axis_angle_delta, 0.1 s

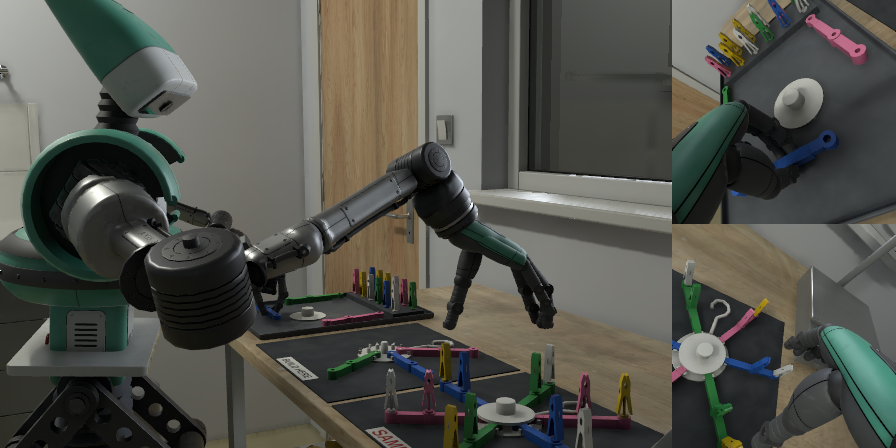R 524 -285 187, 0 0 -100, 100 0 0, 96, tips 15 -12 123, 21 106 124, 4 106 125, -13 107 122, -28 104 102. L 274 512 25, 0 0 -100, -95 -32 0, 10, tips 15 -34 124, 24 -58 126, 7 -60 125, -10 -40 61, -21 -40 55. Base. Camera 187 -1243 441, 14 98 -13, 99 -14 -2

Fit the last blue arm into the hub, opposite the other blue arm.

right position: 0.0 0.0 0.0
left position: 0.0 -0.1 2.8; gripper: 0.0; thumb: 0.1 -1.2 -0.4; index: -0.1 0.6 -0.2; middle: -0.1 0.6 -0.2; ring: 0.0 0.0 -0.3; little: 0.0 0.0 -0.1
base: 0.0 0.0 0.0
